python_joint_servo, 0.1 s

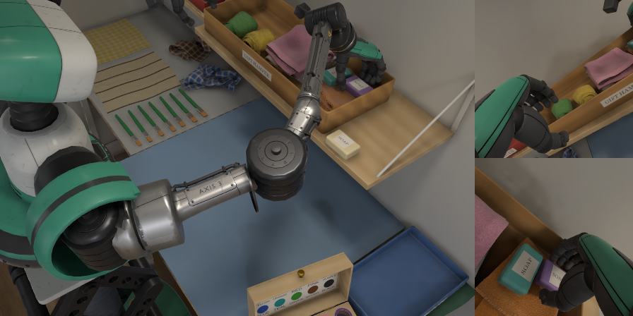R joints 101 20 -82 61 60 -79 42, 672 -120 428, 5 -12 -99, 100 -6 5, 48, tips 14 15 124, 21 79 126, 4 79 126, -13 79 122, -27 81 109. L joints 95 68 -59 133 58 -84 60, 455 194 520, 43 0 -90, -90 1 -43, 49, tips 15 -15 124, 21 -79 125, 4 -79 126, -13 -80 121, -28 -82 109. Torso joints 347. Base. Camera -26 -653 1092, 38 55 -75, 83 -56 1
right.servo_j([1.764, 0.358, -1.431, 1.071, 1.051, -1.370, 0.737])
right.gripper.move(0.048)
right.move_thumb(0.014, 0.015, 0.124)
right.move_index(0.021, 0.079, 0.126)
right.move_middle(0.004, 0.079, 0.126)
right.move_ring(-0.013, 0.079, 0.122)
right.move_little(-0.027, 0.081, 0.109)
left.servo_j([1.655, 1.187, -1.031, 2.325, 1.013, -1.467, 1.053])
left.gripper.move(0.049)
left.move_thumb(0.015, -0.015, 0.124)
left.move_index(0.021, -0.079, 0.125)
left.move_middle(0.004, -0.079, 0.126)
left.move_ring(-0.013, -0.080, 0.121)
left.move_little(-0.028, -0.082, 0.109)
torso.move(0.347)
base.move(0.000, 0.000, 0.000)

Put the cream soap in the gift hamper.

right.servo_j([1.773, 0.351, -1.424, 1.060, 1.055, -1.379, 0.728])
right.gripper.move(0.050)
right.move_thumb(0.015, 0.015, 0.125)
right.move_index(0.021, 0.080, 0.126)
right.move_middle(0.004, 0.080, 0.126)
right.move_ring(-0.013, 0.080, 0.122)
right.move_little(-0.027, 0.082, 0.109)
left.move_middle(0.004, -0.079, 0.125)
